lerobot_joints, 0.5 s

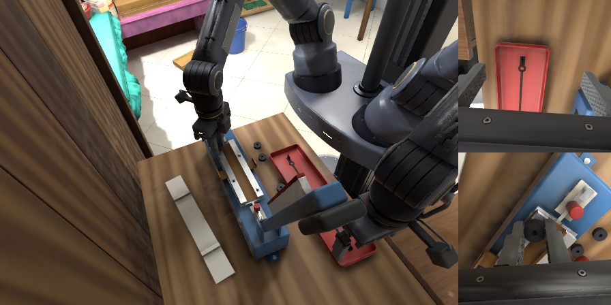R joints -22 47 1 86 -23 58 92, 499 -32 100, -1 0 -100, -82 -57 0, 22. L joints 25 13 5 109 -25 53 -104, 378 372 133, 0 0 -100, 99 -13 0, 110. Torso joints 513. Base. Camera 658 457 666, -24 -60 -76, -88 47 -10
{"right_j1.pos": -22.2, "right_j2.pos": 47.0, "right_j3.pos": 1.2, "right_j4.pos": 85.8, "right_j5.pos": -22.7, "right_j6.pos": 57.6, "right_j7.pos": 92.4, "right_grip.pos": 20, "left_j1.pos": 24.9, "left_j2.pos": 12.7, "left_j3.pos": 4.6, "left_j4.pos": 109.4, "left_j5.pos": -24.9, "left_j6.pos": 53.4, "left_j7.pos": -103.8, "left_grip.pos": 100, "t1.pos": 512.8, "forward.pos": 0.0, "left.pos": 0.0, "turn_left.pos": 0.0}

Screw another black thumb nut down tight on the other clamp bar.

{"right_j1.pos": -22.2, "right_j2.pos": 46.9, "right_j3.pos": 1.4, "right_j4.pos": 85.7, "right_j5.pos": -22.7, "right_j6.pos": 58.0, "right_j7.pos": 92.0, "right_grip.pos": 33, "left_j1.pos": 24.9, "left_j2.pos": 12.7, "left_j3.pos": 4.6, "left_j4.pos": 109.4, "left_j5.pos": -24.9, "left_j6.pos": 53.4, "left_j7.pos": -103.8, "left_grip.pos": 100, "t1.pos": 512.8, "forward.pos": -0.2, "left.pos": -0.1, "turn_left.pos": 0.0}
